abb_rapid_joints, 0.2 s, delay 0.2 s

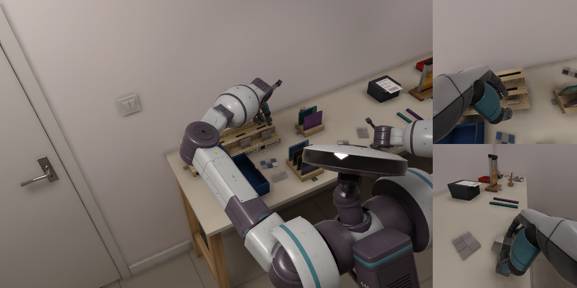R joints 73 87 -67 119 31 -81 146, 605 -607 7, 45 -3 -89, -4 -100 1, 25, tips 24 27 133, 25 89 135, 9 55 83. L joints 133 12 -109 76 87 -63 87, 864 -136 167, -18 -28 -94, -94 -25 25, 33, tips 21 -31 153, 30 -85 155, 6 -84 155. Torso joints 420. Base. Camera -408 534 1361, 70 -23 -67, -41 -91 -11
T_ROB_R: MoveAbsJ [72.9,87.3,-66.5,119.4,31.5,-80.9,146.4], vmax, fine, tool0;
T_ROB_R: g_MoveTo 24.6;
T_ROB_R: Set_thumb [24.4,27.0,133.2];
T_ROB_R: Set_index [25.1,89.0,135.5];
T_ROB_R: Set_middle [8.9,54.9,83.5];
T_ROB_L: MoveAbsJ [133.2,11.7,-109.2,75.5,87.0,-62.9,87.3], vmax, fine, tool0;
T_ROB_L: g_MoveTo 33.1;
T_ROB_L: Set_thumb [21.5,-31.0,153.3];
T_ROB_L: Set_index [29.7,-84.6,155.1];
T_ROB_L: Set_middle [6.4,-84.5,154.8];
Set_torso [420.1];
Set_base [0.0,0.0,0.0];

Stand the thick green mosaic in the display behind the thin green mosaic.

T_ROB_R: MoveAbsJ [73.7,91.2,-65.4,123.6,29.8,-73.7,143.2], vmax, fine, tool0;
T_ROB_R: g_MoveTo 9.8;
T_ROB_R: Set_thumb [24.4,31.6,131.4];
T_ROB_R: Set_index [25.9,81.7,133.1];
T_ROB_R: Set_middle [8.9,55.4,79.1];
T_ROB_L: MoveAbsJ [131.6,16.3,-104.9,76.0,95.9,-64.7,92.7], vmax, fine, tool0;
T_ROB_L: g_MoveTo 32.7;
T_ROB_L: Set_thumb [21.5,-31.8,153.3];
T_ROB_L: Set_index [29.7,-84.7,155.1];
T_ROB_L: Set_middle [6.4,-84.6,154.8];
Set_torso [423.5];
Set_base [-0.1,0.0,0.0];
